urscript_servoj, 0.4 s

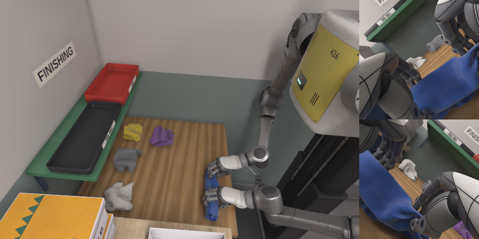R joints -1 18 -78 85 -70 -64 100, 346 12 50, 47 0 -88, 87 17 47, 12, tips 16 35 135, 25 66 136, 6 62 135, -11 58 131. L joints -29 16 -30 93 -102 -17 106, 351 142 51, 47 0 -88, -87 17 -47, 51, tips 13 -17 134, 25 -85 136, 6 -83 135, -11 -81 131. Torso joints 937. Base. Camera 495 572 885, 3 -75 -66, -100 -8 4
servoj([-0.0226, 0.3107, -1.3640, 1.4780, -1.2185, -1.1129, 1.7381]) # right
rq_move(225) # right
set_thumb([0.016, 0.035, 0.135]) # right
set_index([0.025, 0.066, 0.136]) # right
set_middle([0.006, 0.062, 0.135]) # right
set_ring([-0.011, 0.058, 0.131]) # right
servoj([-0.5125, 0.2785, -0.5281, 1.6220, -1.7829, -0.3030, 1.8486]) # left
rq_move(131) # left
set_thumb([0.013, -0.017, 0.134]) # left
set_index([0.025, -0.085, 0.136]) # left
set_middle([0.006, -0.083, 0.135]) # left
set_ring([-0.011, -0.081, 0.131]) # left
set_torso([0.937])
set_base([0.000, 0.000, 0.0000])

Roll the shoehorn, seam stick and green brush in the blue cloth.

servoj([-0.0361, 0.3108, -1.3673, 1.4790, -1.2152, -1.1119, 1.7359]) # right
rq_move(255) # right
set_thumb([0.017, 0.048, 0.131]) # right
set_index([0.024, 0.058, 0.134]) # right
set_middle([0.006, 0.056, 0.134]) # right
set_ring([-0.011, 0.057, 0.131]) # right
servoj([-0.5242, 0.2810, -0.5332, 1.6212, -1.7816, -0.3050, 1.8480]) # left
rq_move(168) # left
set_thumb([0.014, -0.030, 0.132]) # left
set_index([0.024, -0.076, 0.135]) # left
set_middle([0.006, -0.079, 0.135]) # left
set_ring([-0.011, -0.080, 0.131]) # left
